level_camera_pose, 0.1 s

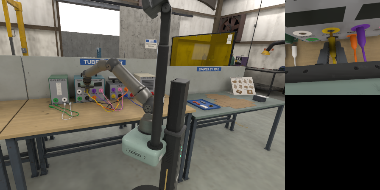R -505 404 1403, -22 82 53, 92 0 38, 14. Base. Camera 530, 1 28 96, 100 -5 0
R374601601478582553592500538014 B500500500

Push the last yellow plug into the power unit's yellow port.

R373602602479582553593500537000
